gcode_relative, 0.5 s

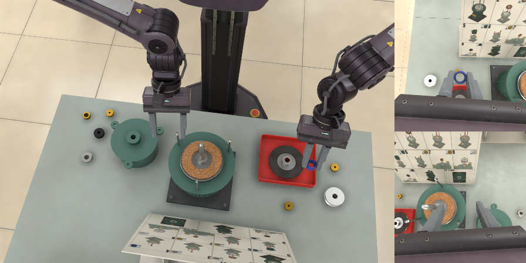R 453 -78 307, 50 6 -86, 13 -99 0, 61. L 476 286 296, 50 -3 -86, -5 -100 0, 23. Base. Camera 842 75 1178, -42 -8 -90, -16 99 -2

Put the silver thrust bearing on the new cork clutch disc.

T1 G91 G1 X-1.0 Y-91.2 Z-65.0 A0.1 B0.2 C8.5 S61.2
T2 G91 G1 X-4.9 Y8.0 Z21.5 A-0.1 B-0.2 C2.9 S10.4
